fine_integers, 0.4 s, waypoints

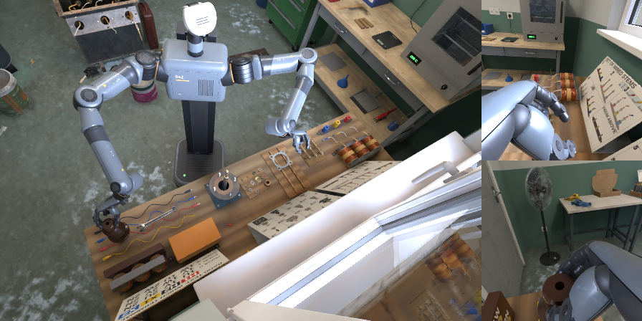R 715 -341 217, 64 1 -77, 0 -100 -1, 39, tips 16 18 123, 26 74 125, 6 73 125, -13 42 57. L 384 518 329, 47 44 -77, 68 -73 -1, 15, tips 17 -25 124, 25 -68 125, 6 -44 75, -13 -40 67. Base. Camera 987 66 1344, -46 13 -88, 4 99 12
71499,-34076,21659,-29443,43,-10708,3921,1553,1777,12342,2595,7351,12481,560,7346,12472,-1346,4193,5720,38440,51784,32889,-25469,-9937,-9231,1483,1665,-2461,12360,2544,-6817,12468,560,-4371,7496,-1308,-3997,6674,0,0,0

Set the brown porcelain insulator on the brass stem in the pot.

69427,-30073,29541,-29134,-1129,-10642,2448,2158,5643,11048,2398,5278,11956,560,5260,11735,-1323,4121,5755,38248,51870,32910,-25475,-9948,-9258,1494,1658,-2472,12360,2497,-6802,12463,560,-4372,7507,-1329,-3994,6599,1,0,-4
